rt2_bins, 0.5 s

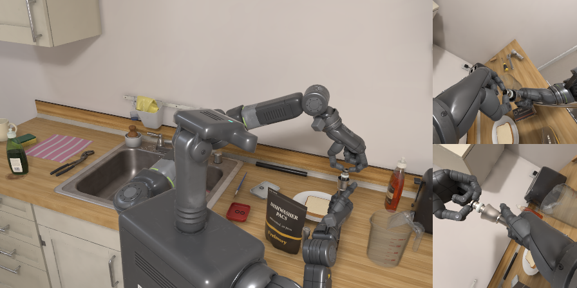R 517 -44 243, 54 80 27, 81 -58 6, 0, tips 64 96 78, 23 43 57, 5 43 51, -12 41 46, -28 38 49. L 498 -92 329, 3 -1 -100, -44 90 -2, 4, tips 17 -33 106, 18 -60 108, 6 -44 67, -10 -41 60, -21 -40 54. Base. Camera -418 -475 865, 64 62 -45, 70 -71 2

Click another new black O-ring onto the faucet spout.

0 128 128 128 128 128 128 255 128 128 128 128 128 128 128 128 128 128 128 128 128 128 128 128 128 128 128 128 128 236 127 131 129 128 125 129 128 128 128 128 128 128 128 128 128 128 128 128
